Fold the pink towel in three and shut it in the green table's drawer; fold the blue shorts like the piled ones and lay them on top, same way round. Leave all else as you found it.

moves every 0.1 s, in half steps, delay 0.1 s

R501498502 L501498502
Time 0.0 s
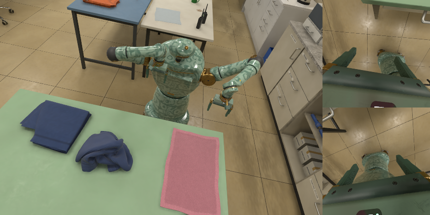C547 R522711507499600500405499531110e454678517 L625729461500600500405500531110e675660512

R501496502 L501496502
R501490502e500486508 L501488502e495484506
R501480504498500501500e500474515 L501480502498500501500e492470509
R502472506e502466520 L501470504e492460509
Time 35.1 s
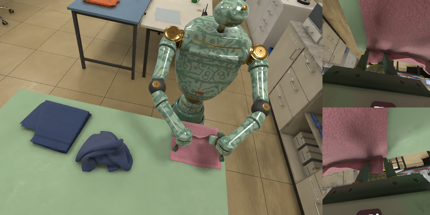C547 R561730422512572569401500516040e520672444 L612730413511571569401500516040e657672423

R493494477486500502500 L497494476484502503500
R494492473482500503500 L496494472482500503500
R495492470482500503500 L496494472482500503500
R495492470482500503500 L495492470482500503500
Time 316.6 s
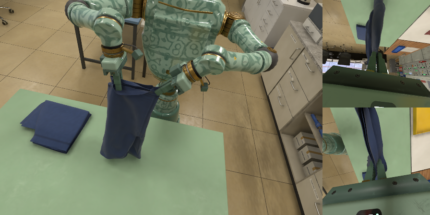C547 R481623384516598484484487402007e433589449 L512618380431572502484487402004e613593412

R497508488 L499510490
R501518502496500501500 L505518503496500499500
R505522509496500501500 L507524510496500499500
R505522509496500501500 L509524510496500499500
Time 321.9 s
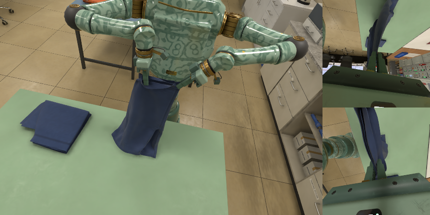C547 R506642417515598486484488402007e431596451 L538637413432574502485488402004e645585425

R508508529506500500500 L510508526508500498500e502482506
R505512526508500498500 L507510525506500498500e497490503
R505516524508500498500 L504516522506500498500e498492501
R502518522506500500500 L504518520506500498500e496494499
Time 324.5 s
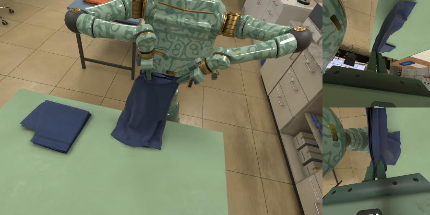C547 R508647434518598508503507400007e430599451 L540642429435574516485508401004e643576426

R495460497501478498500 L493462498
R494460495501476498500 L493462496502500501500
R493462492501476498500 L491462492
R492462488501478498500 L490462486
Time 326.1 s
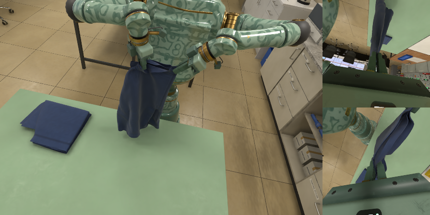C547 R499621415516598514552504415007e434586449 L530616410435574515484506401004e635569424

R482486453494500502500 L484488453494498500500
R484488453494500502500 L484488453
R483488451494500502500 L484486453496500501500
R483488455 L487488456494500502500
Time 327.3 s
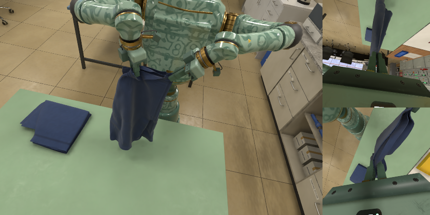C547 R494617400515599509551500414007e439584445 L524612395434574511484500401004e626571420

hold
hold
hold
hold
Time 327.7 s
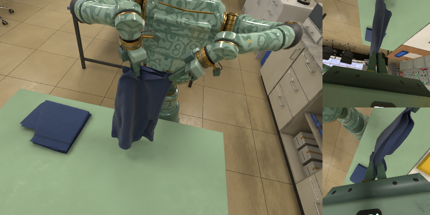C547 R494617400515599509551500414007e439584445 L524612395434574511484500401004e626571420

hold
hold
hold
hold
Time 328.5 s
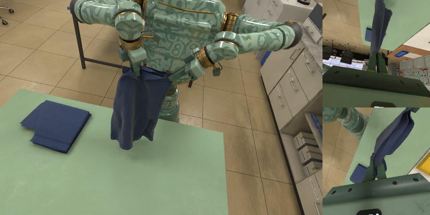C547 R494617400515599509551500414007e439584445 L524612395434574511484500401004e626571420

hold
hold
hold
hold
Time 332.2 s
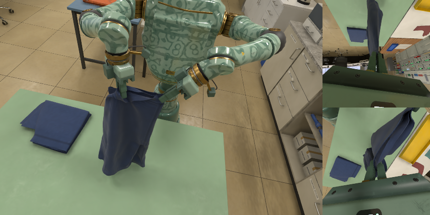C547 R484619370512598484552481417007e449593438 L515614367431572493484475404004e611577414

R482500445484500503500 L484502446484500503500
R482500445484500503500 L484502446484500501500
R482502445483500505500 L484502446484498501500
R482500445483500505500 L484500446482498503500
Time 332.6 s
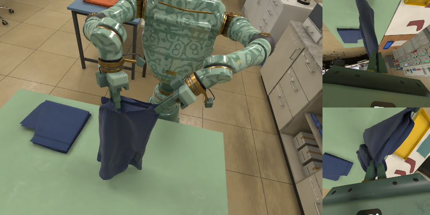C547 R481620358510596474552473419008e454594436 L511615355430570485485465408004e603581413

R482500445484500503500 L484500446484500503500
R483500449484500503500 L485504450484500503500
R490510467 L493514469490498501500
R499520488494500502500 L500522487
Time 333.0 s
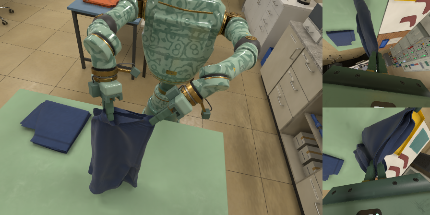C547 R477621346508593464553465422008e461593433 L507616344428566478485455412004e591586413

R504526499 L506528498
R502526501 L507528502
R502528501 L507530502
R505526503 L509528502
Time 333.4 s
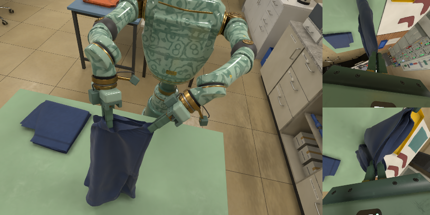C547 R477627344508592462553464423008e461596433 L508622342429566476486453413004e592590412

R517518509502504499500 L519518507502500499500
R530510516503506497500 L534510515
R539506520503506497500 L541506519504500499500
R539504520503506497500 L542506521
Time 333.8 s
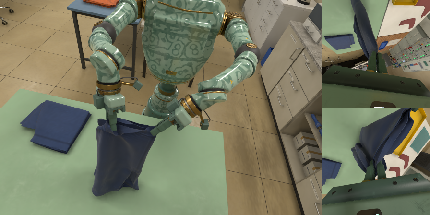C547 R481631346508593463550464421008e460600434 L511626343429566476486454412004e598592412

R537504520503508497500 L539506520506500498500
R535506521503508497500 L539506520506500498500
R535506521503506497500 L539506520506500498500
R537506520505506496500 L541504519504500499500
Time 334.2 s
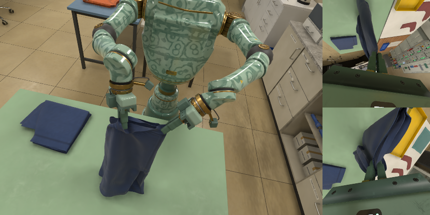C547 R489633350508593465545465418007e460602434 L520628347429567479486457411004e609591412

R539504520505506494500 L541504519504500499500
R539504520503506495500 L539506520504500499500
R537506518503508497500 L539506518506500498500
R535506519503508497500 L539506518506500500500
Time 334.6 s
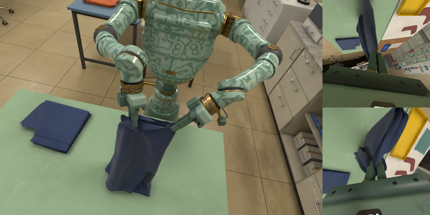C547 R497635354510594468540466415007e461604433 L528630351430568481486460409004e618591413

R531506522505508496500 L535506519506500500500
R526506524505512494500 L527508521506500498500
R523506522505514494500 L525508522506500498500
R521508521507512494500 L523506522506500498500
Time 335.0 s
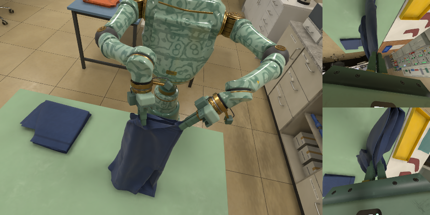C547 R504636358511595470533468411007e462605433 L535631355430569484486464408004e625591415

R523508522507512494500 L525508522506500498500
R523508522505514496500 L525508520506500498500
R523506522505514496500 L525508520508500500500
R523506522505512494500 L525506522508500500500
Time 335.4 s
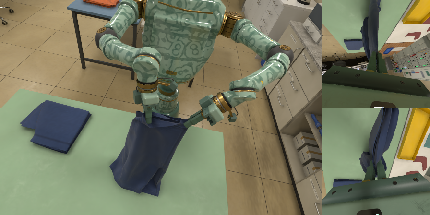C547 R509639362512596473522471407007e462606433 L540633359430571487486468406004e631592417

R523508522507512494500 L525506522506500498500
R521508523507512494500 L523508522506500498500
R517514528505512496500 L519516528506502498500
R512522532503510497500 L513524531506500498500
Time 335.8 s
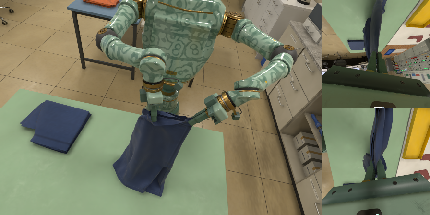C547 R514641367514596476512475404007e462607433 L545635363431572490486473405004e636592419

R508526535503508497500 L510526535506500498500
R509526537505510496500 L511526536506500498500
R508524535506510498500 L511526536
R508526535504508499500 L512526534504500501500
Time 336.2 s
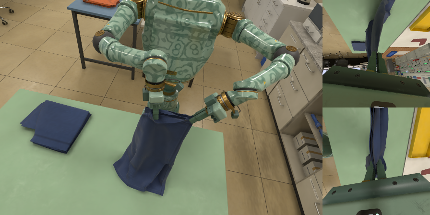C547 R516646374514597478504477403007e459610435 L548641370432573493485477404004e641594421

R508526535503508497500 L510526535506500500500
R508526535505510496500 L510526535506500498500e512502507
R509526537505510496500e487506506 L510528535506500498500e515500508
R509526537504508499500 L510526535
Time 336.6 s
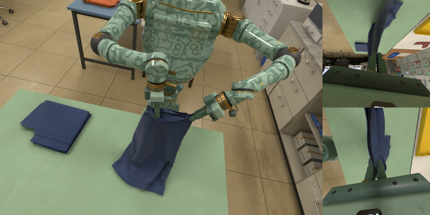C547 R519652381514597480497480402007e456614437 L550647378432573496485480403004e645595423

R508526535504506499500 L509528537504500499500
R506532536504506499500 L509532537
R504532534 L506534536
R504532534502504499500 L506534534502502499500
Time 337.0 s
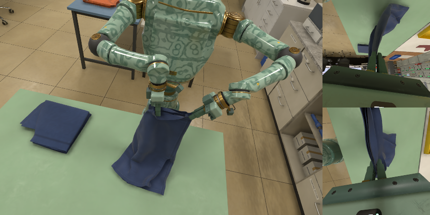C547 R520659389515597482492483402007e453616438 L552654385432573497485483403004e648597425

R506532536501504498500 L506534536
R506534536501504498500 L506532536502500499500
R504534536502504499500 L506532536
R504532536502506499500 L506534536504500499500
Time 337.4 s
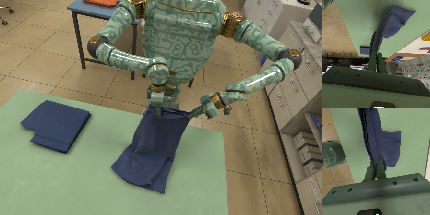C547 R522666396515597483489484402007e451621441 L553661392432573499485484403004e651600427

R504532536502506499500 L506534536
R504530534502504499500 L506532534
R502518520 L504518520
L502506508
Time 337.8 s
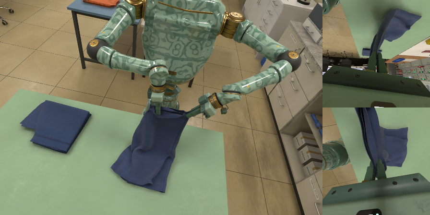C547 R523674404515597483485486402007e449625443 L554668400432573500485485402004e653603429

hold
R500498500
hold
hold
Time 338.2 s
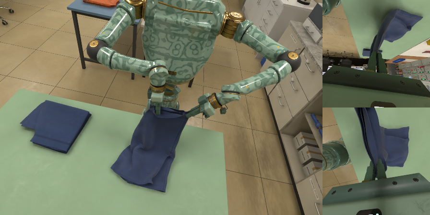C547 R523675405515597484485486402007e449626444 L554669400432573500485486402004e653603429

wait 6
R499498498 L501498498 B499500500
R499498496 L501498496 B497500500
R498498494 L500498494 B496500500
R498498492 L500498492 B495500500
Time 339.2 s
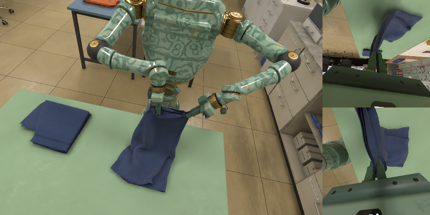C547 R523675404515597484485486402007e450626444 L554669400432573500485486402004e653603430

R497498488 L499500488 B494500500
R496498487 L498500486 B492500500
R495498485 L498498486 B491500500
R497498484 L497498484 B490500500
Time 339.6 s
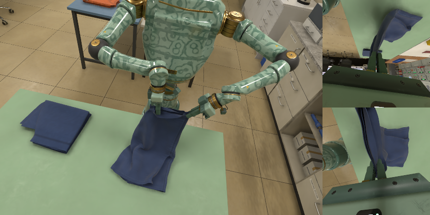C547 R523675404515597484485486402007e451626446 L554669400432573500485486402004e652604431

R497498482 L498498480 B490500500
R496498478 L498498478 B489500500
R495498476 L498500478 B488500500
R495498476 L497500476 B487500500
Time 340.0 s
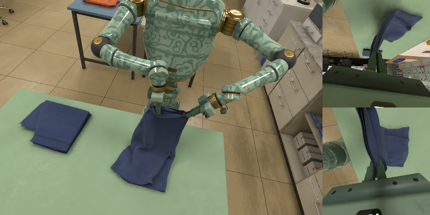C547 R523675404515597484485486402007e453625450 L554669400432573500485486402004e651604434

R495498476 L496498474 B486500500
R494498473 L496498472 B485500500
R494498473 L496498472 B485500500
R496498472 L498498471 B484500500
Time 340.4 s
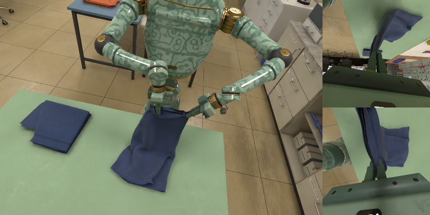C547 R523675404515597484485486402007e456625455 L554669400432573500485486402004e649606438

R495498470 L497498470 B483500500
R493498471 L497498470 B483500500
R493498469500500500500 L495498468 B484500500
R492498467 L495500468 B483500500
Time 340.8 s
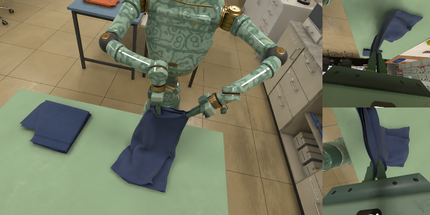C547 R523675405515597484485486402007e460625460 L554669400432573500485486402004e646607443

R494498466 L496500466 B483500500
R495498470 L497498468 B483500500
R493496471 L497498470 B483500500
R493498469 L495498468 B483500500
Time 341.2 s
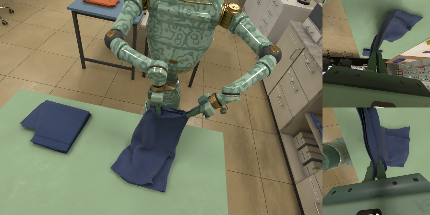C547 R523675405515597484485486402007e465624466 L554669400432573500485486402004e643609448

R493498469 L495498470 B484500500
R495498468 L497500470 B484500500
R495498470 L497500470 B484500500
R494498473 L496498472 B485500500
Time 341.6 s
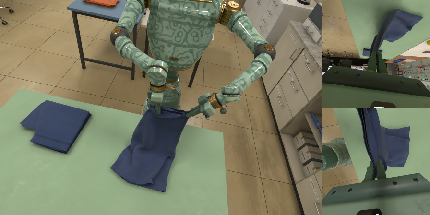C547 R523675405515597484485486402007e471623471 L554669400432573500485486402004e638610453

R495496474 L496498474e471496488 B485500500
R495498474 L496498474e471496488 B486500500
R495498474 L497496476 B487500500
R495498476 L498498478 B488500500
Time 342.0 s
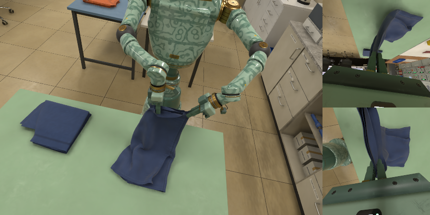C547 R523675405515597484485486402007e477621476 L554669401432573500484486402004e633611457

R496498478 L498500478 B488500500
R495498483 L498498480 B489500500
R495496485500500500500 L497496484 B491500500
R495496485 L500498485 B492500500
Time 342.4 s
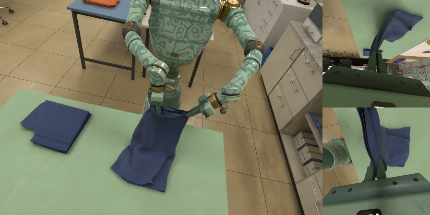C547 R523675405515597483485486402007e483619479 L554669401432573500485486402004e629612461

R498498486 L500500485 B493500500
R499500490 L501500489 B494500500
R498498492 L500498492 B495500500
R496498495 L498498494 B496500500
